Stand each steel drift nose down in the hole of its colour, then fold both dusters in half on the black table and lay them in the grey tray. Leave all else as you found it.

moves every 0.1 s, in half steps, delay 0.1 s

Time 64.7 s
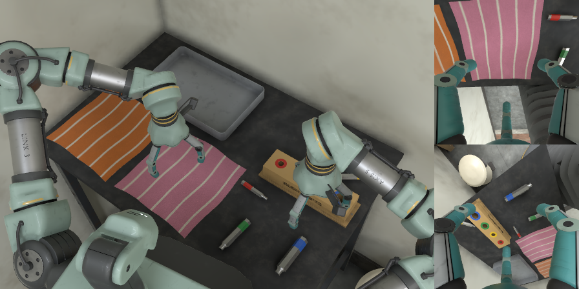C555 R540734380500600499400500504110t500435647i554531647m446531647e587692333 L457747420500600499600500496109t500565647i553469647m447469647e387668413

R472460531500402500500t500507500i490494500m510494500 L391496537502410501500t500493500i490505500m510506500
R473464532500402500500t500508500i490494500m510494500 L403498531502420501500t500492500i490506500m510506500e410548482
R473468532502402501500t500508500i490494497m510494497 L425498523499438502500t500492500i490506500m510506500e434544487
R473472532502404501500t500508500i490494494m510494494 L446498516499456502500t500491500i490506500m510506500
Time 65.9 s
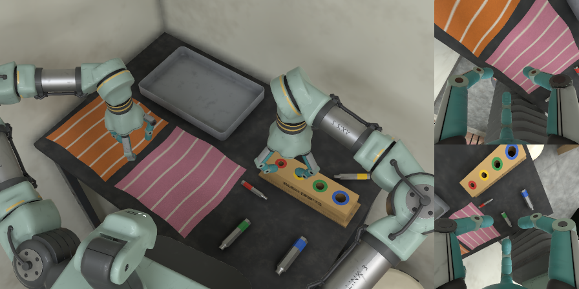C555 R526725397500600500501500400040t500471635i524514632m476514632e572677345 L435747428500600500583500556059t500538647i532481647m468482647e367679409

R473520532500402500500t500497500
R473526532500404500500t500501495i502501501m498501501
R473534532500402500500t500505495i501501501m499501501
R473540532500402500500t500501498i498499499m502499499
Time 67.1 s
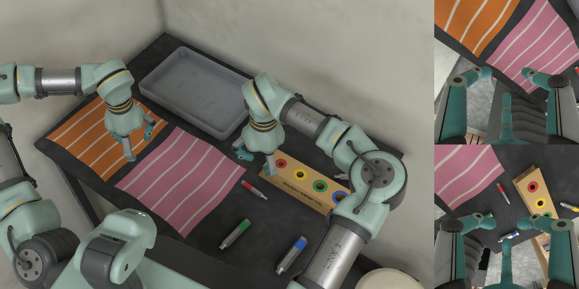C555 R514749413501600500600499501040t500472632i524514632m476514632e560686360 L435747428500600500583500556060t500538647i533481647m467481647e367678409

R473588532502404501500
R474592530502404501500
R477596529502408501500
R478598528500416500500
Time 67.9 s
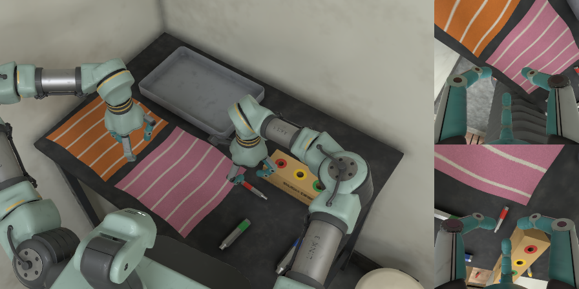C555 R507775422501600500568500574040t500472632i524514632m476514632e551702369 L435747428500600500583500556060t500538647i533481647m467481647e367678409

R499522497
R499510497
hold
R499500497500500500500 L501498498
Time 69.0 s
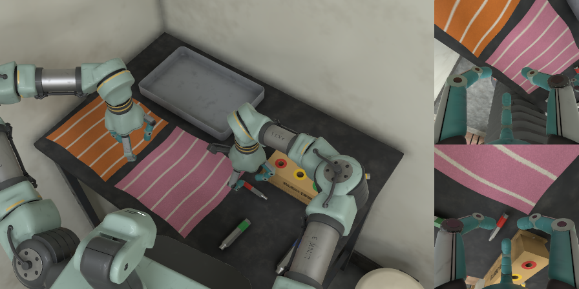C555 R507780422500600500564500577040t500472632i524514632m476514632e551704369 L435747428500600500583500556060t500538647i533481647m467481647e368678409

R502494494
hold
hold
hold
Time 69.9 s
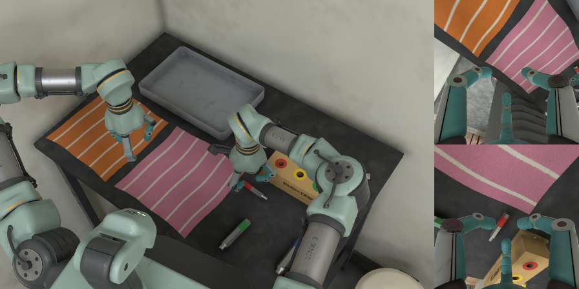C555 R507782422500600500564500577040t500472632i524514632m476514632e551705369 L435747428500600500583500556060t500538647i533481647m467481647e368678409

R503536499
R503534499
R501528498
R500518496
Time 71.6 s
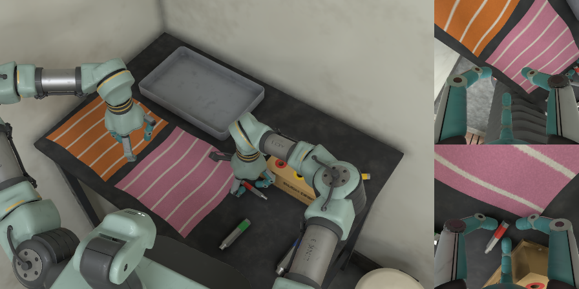C555 R507789422500600500564500577033t500476633i521512632m478512633e551710370 L435747428500600500583500556060t500538647i533481647m467481647e368678409

Ri496498500
Rt500503500i496498500m504498500
R501500498t500503500i496497500m504498500
Rt500504500i496497500m504498500
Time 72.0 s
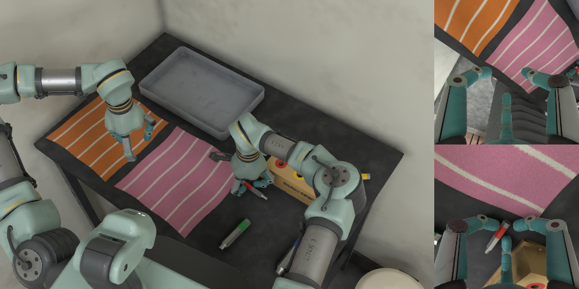C555 R507789422500600500564500577024t500479633i517510632m483510632e551710370 L435747428500600500583500556060t500538647i533481647m467481647e368678409

Ri496497500m504498500
Rt500499500i496498500m504497500
Ri496498500m504497500
Ri496497500m504497500
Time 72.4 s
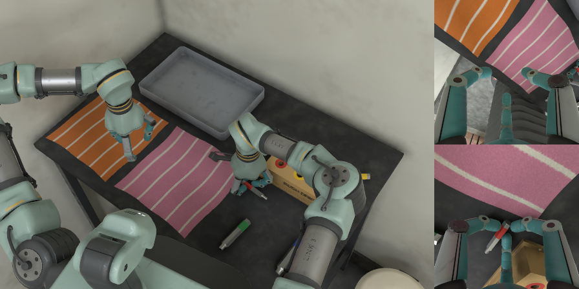C555 R507789422500600500564500577017t500479632i513507633m488507633e551710370 L435747428500600500583500556060t500538647i533481647m467481647e368678409

Ri496498500m504498500
Ri495497500m500501500
Rm499501500
Ri495497500
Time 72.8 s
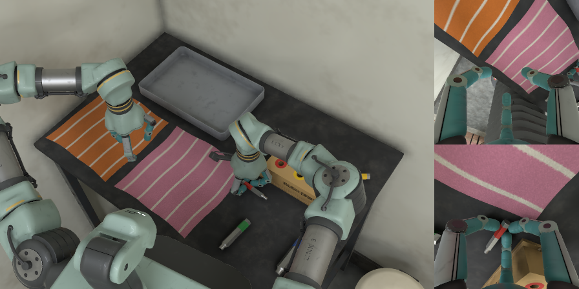C555 R507789422500600500564500577014t500478633i509506633m488507633e551710370 L435747428500600500583500556060t500538647i533481647m467481647e368678409

Ri495497500
hold
Rt500505498i496497496m504497497
Rt500511495i490493491m511493492
Rt500515491i485490484m517490486
Rt500515491i485489485m515491487
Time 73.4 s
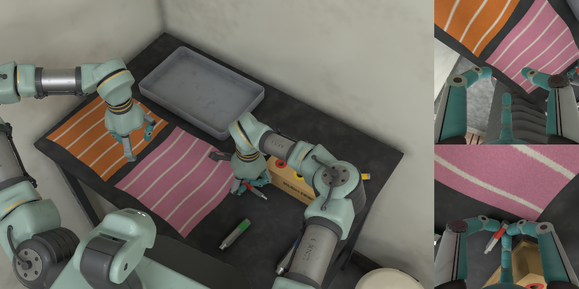C555 R507789422500600500564500577007t500481632i504505631m492505630e551710370 L435747428500600500583500556060t500538647i533481647m467481647e368678409

Rt500515491m515491488
R502494496t500512494i488491490m512493491
R502490496t500509495i491492493m509494494
R502480496t500506497i495494496m505496497
R502470496t500503499i498496498m502498499
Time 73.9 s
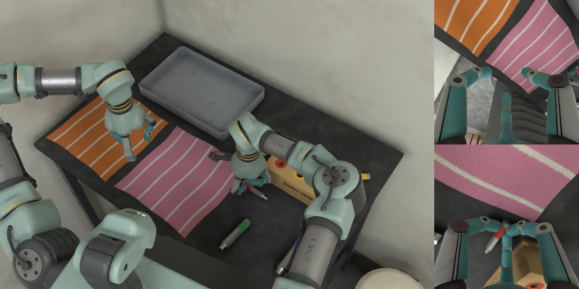C555 R507788422500600500564500577006t500482632i504505632m493505631e551709370 L435747428500600500583500556060t500538647i533481647m467481647e368678409

R501460498
R499456497 L500496496
R499466497
hold
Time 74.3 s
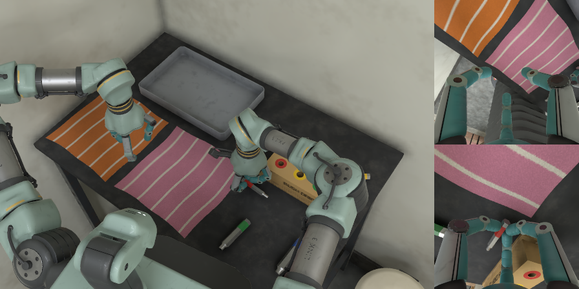C555 R507783422500600500564500577007t500481633i505505632m492505632e551705369 L435747428500600500583500556060t500538647i533481647m467481647e368678409

R502490496
hold
hold
hold
R501496498
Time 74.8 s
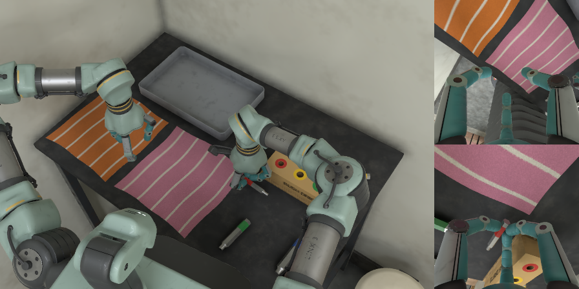C555 R507782422500600500564500577007t500481633i505505632m492505632e551705369 L435747428500600500583500556060t500538647i533481647m467481647e368678409

hold
R503490499
R507478499500504500500
R514456502499508502500
R526430505501514503500
R536408508507518509500e530464480
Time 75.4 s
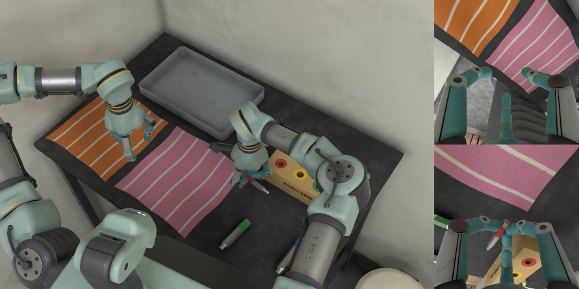C555 R510775423499600500568500574007t500481633i505505632m492505632e552702368 L435747428500600500583500556060t500538647i533481647m467481647e368678409

R545396512515522517500
R547400511527524529500
R548414509540524539500
R545432506554522547500
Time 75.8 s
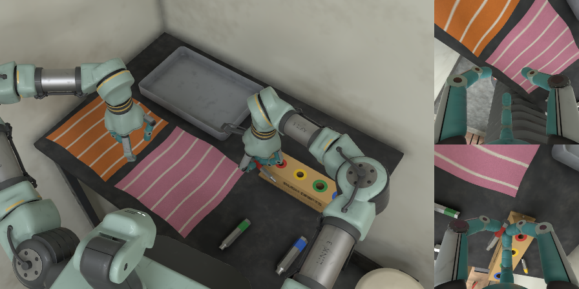C555 R515762425488599512575501566007t500481633i505505632m492505632e563698361 L435747428500600500583500556060t500538647i533481647m467481647e368678409

R544450503563520552500
R542462504570520555500
R540472504573520554500
R539480505575520553500
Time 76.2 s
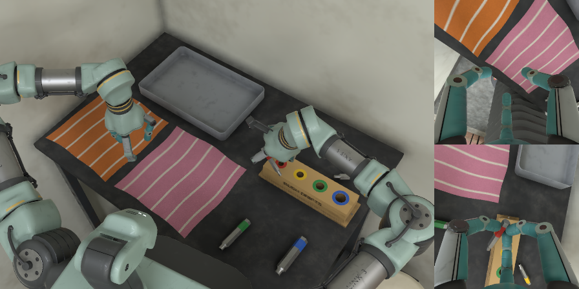C555 R521755428466582546582501558007t500481633i505505632m492505632e582710343 L435746428500600500583500556060t500538647i533481647m467481647e367678409

R538488507576520551500
R537496511575518549500
R536504513574514546500
R532512511566510539500
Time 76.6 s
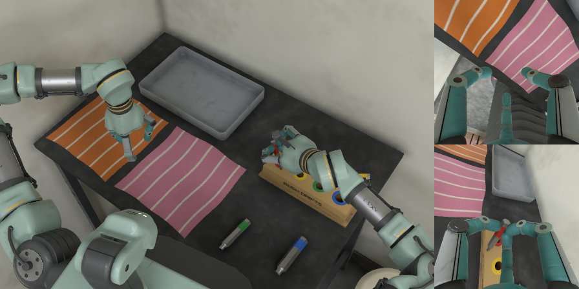C555 R527753431454541578587503550007t500481633i505505632m492505632e590732326 L435746427500600500583500556060t500538647i533481647m467481647e367678409

R527516509555506529500
R519518506541504521500
R509514504525502513500
hold
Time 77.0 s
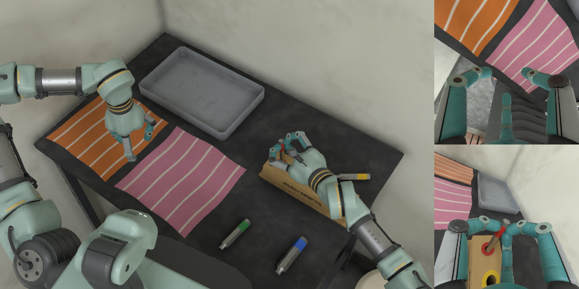C555 R530755432452519586588503548007t500481633i505505632m492505632e588746318 L435747428500600500583500556060t500538647i533481647m467481647e367678409

hold
hold
R499498497502500501500
R499498497
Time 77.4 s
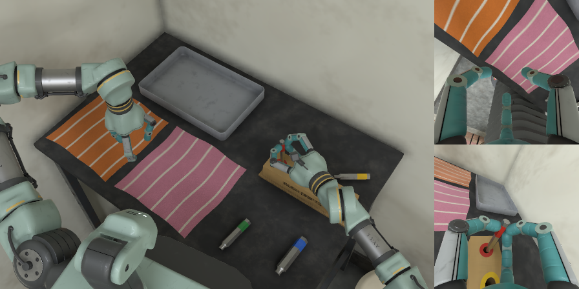C555 R530756433452517586588503548007t500481633i505505632m492505632e588747318 L435747428500600500583500556060t500538647i533481647m467481647e368678409

hold
hold
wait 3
R496498498
R494498498
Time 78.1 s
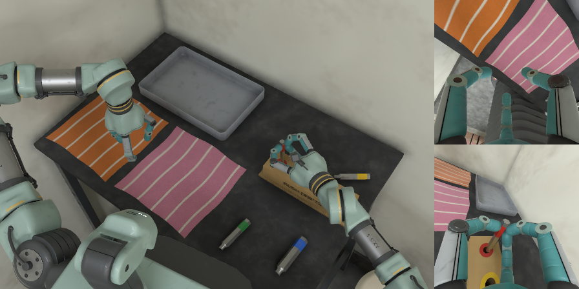C555 R530756433452516586588503548007t500481633i505505632m492505632e588748318 L435747428500600500583500556060t500538647i533481647m467481647e368678409

hold
hold
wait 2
R498500499
R497506501
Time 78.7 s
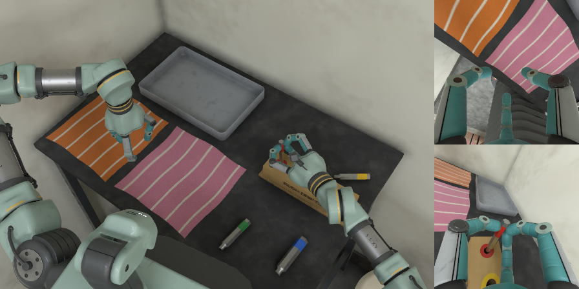C555 R530756433452516586588503548007t500481633i505505632m492505632e588748318 L435747428500600500583500556060t500538647i533481647m467481647e368678409

R497510501
R497512501
R498512499
R499514497
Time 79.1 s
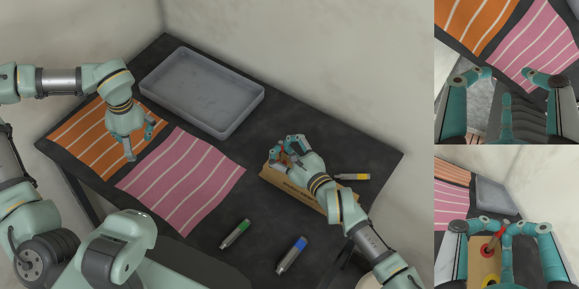C555 R530758433452517586588503548007t500481633i505505632m492505632e587749318 L435747428500600500583500556060t500538647i533481647m467481647e368678409

R499514497
R500514496
R499512497
R499510497
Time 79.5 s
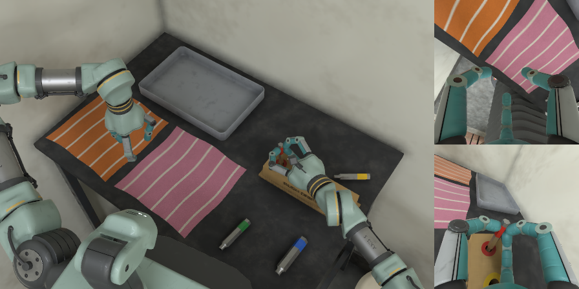C555 R530761433452517586588503548007t500481633i505505632m492505632e587750318 L435747428500600500583500556060t500538647i533481647m467481647e368678409

R499508497
R499506497
R499506497
R499506497
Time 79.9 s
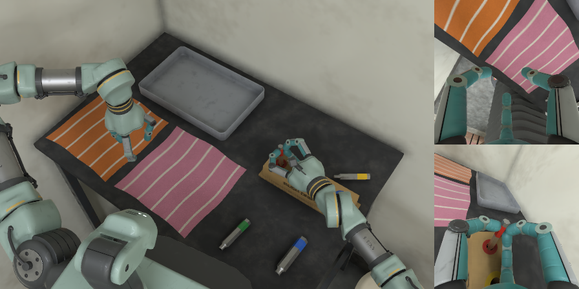C555 R530763433452516586588503548007t500481633i505505632m492505632e587750318 L435747428500600500583500556060t500538647i533481647m467481647e368678409

R497508497
hold
hold
R499498497
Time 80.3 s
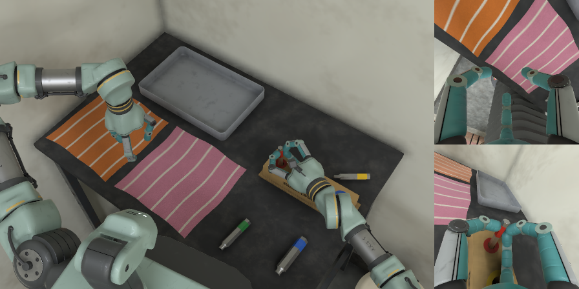C555 R530764433452517586588503548007t500481633i505505632m492505632e586751318 L435747428500600500583500556060t500538647i533481647m467481647e368678409

hold
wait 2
R499502497487500495500
R500506496474500489500
R500510494466500483500m502498498
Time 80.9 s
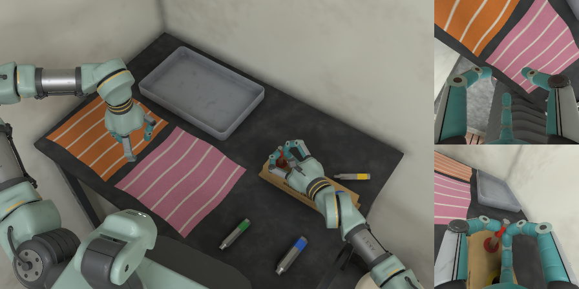C555 R530764433452522585588503548007t500481633i505505632m492505632e587749319 L435747428500600500583500556060t500538647i533481647m467481647e368678409

R501512492463498480500
R503512493461498479500m501498498
R503510493461498479500
R501510492461498479500i498497497
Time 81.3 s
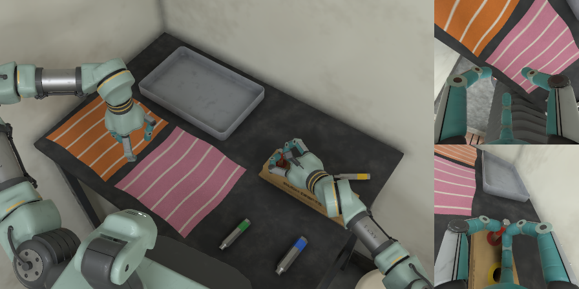C555 R530767432456546577588504548008t500481633i505505632m492505631e589740324 L435747427500600500583500556060t500538647i533481647m467481647e368678409

R500510494463500480500t500503498i498498498m501499499
R500506494472500484500t500501499i499499499m501500500
R502502496t500499500i501500500m500501500
Rt500498500i502501500m498502500
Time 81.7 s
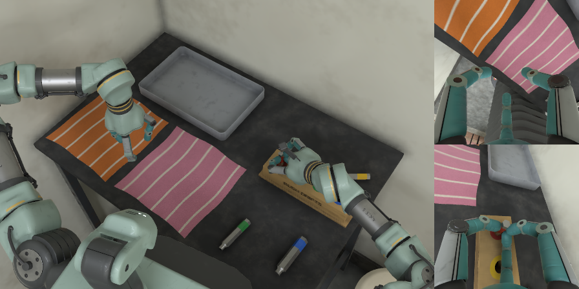C555 R531769432460559570588503548009t500481633i506505632m492505631e589732329 L435747428500600500583500556060t500538647i533481647m467481647e368678409

Rt500496500i503501500m497502500
Rt500495500i504502500m496503500
Rt500495500i511506500m492504501
Rt500499500i511505500m492504501
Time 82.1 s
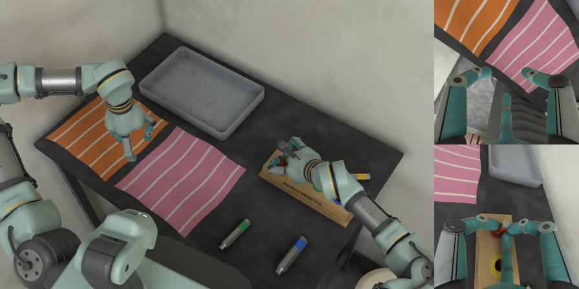C555 R531769432460560569588503548019t500475633i511508632m488508631e588732329 L435747428500600500583500556060t500538647i533481647m467481647e368678409

Rt500503499m493503501
Rt500503500m493503502
Rt500502500m493503502
Rm493503502
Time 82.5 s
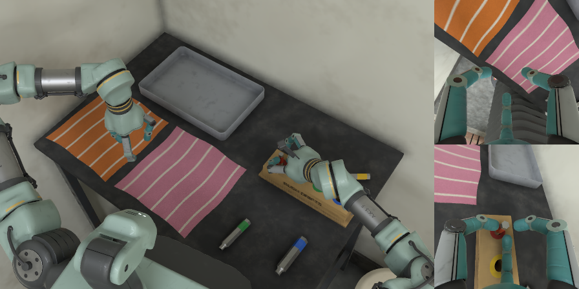C555 R530769432460560569588503548026t500478633i519511632m484510631e588732330 L435747428500600500583500556060t500538647i533481647m467481647e367678409

Rm492503503
R502500496
R502498496t500498500i502501500m490504503
R502494494m489504503
R504486491
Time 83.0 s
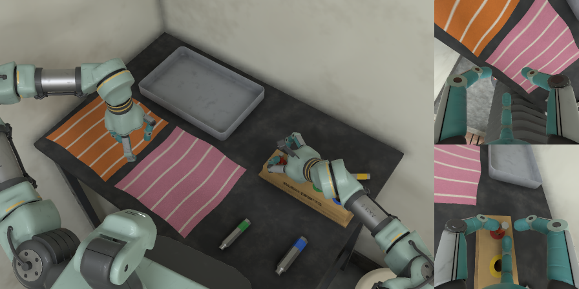C555 R530768432460560569588503548032t500476633i520512632m479513632e588731330 L435747428500600500583500556060t500538647i533481647m467481647e368678409

R508474486m491503503
R512464481497506501500t500496500i504502500m490504502
R522454479494516498500t500495500i504502500m493503500
R533454479487530495500i504502500m501500499
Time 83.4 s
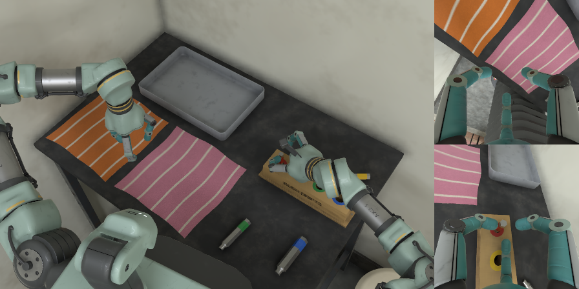C555 R533763429463562570590504544044t500472633i524514632m469516634e590729328 L435747428500600500583500555060t500538647i533481647m467481647e368678409

R545464480480548492500m505499498
R556476485473564491500m505498499
R566488488466576492500m503499499
R570492493464584493500
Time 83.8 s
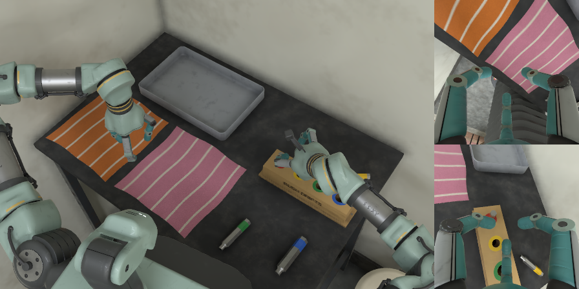C555 R542760427489573568599504513043t500471633i525515633m474515633e590721330 L435746427500600500583500556060t500538647i533481647m467481647e368678409

R572498493461588499500
R574500494461590501500
R576506495460590507500
R576506495462590512500
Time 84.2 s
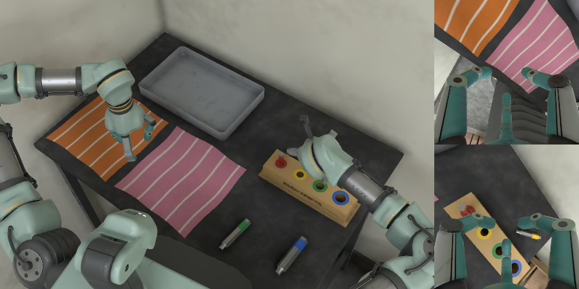C555 R553761427513584552596503471042t500471633i525515633m474515633e586713338 L435747428500600500583500556060t500538647i533481647m467481647e368678409

R576512495464588518500
R578514494466588520500
R578520494468588524500
R580522495471590527500
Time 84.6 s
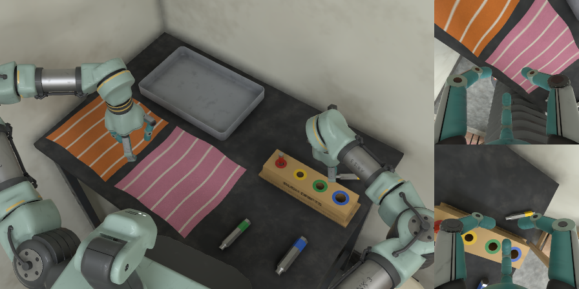C555 R565764426523594526571502430042t500471633i525515633m474515633e581709346 L435747428500600500583500556060t500538647i533481647m467481647e367678409

R580526495476590531500
R579530492481588535500
R577536491485584535500
R571542491491576533500
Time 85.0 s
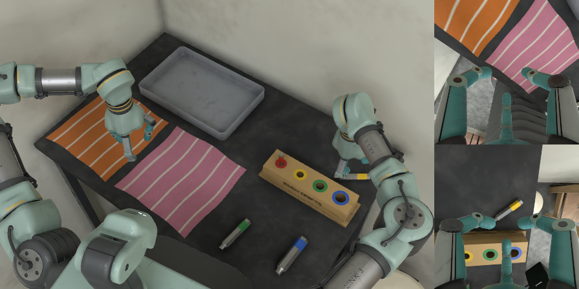C555 R577769425513599505531501405042t500471633i525515633m474515633e576711351 L435747428500600500583500556060t500538647i533481647m467481647e367678409

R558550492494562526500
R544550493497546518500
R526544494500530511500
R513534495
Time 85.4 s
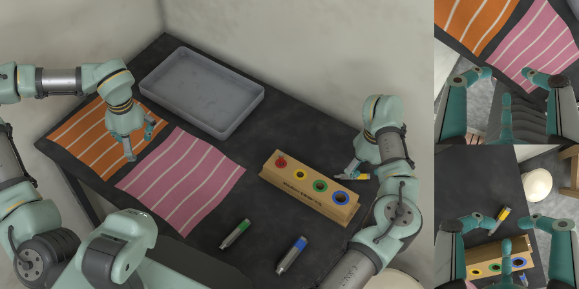C555 R585777424500600500500500400042t500471633i525515633m474515633e573716354 L435747428500600500583500556060t500538647i533481647m467481647e367678409

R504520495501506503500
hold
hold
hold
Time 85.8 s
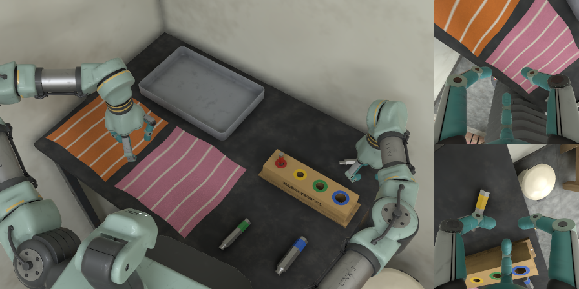C555 R586780424500600500499500400042t500471633i525515633m474515633e573718354 L435747428500600500583500556060t500538647i533481647m467481647e367678409

hold
R500496506504500500500
R498496521511500500500
R497496544520498500500
R497498564530498500500
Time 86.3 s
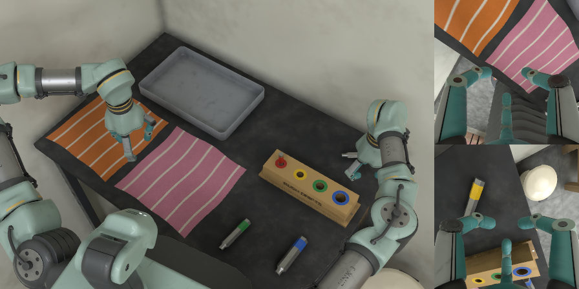C555 R586779427500600504499504400042t500471633i525515633m474515633e572718355 L435747428500600500583500556060t500538647i533481647m467481647e367678409

R495498578537496500500
R496498581539498499500
R497496570533498499500
R496496550526498500500
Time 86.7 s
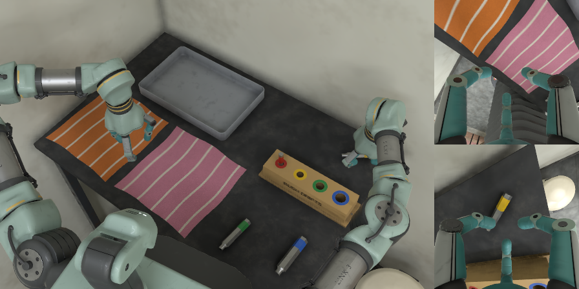C555 R585779441499597524501524403042t500471633i525515633m474515633e568720357 L435747428500600500583500556060t500538647i533481647m467481647e367678409

R499496528
R499498513509500499500
hold
R499498497
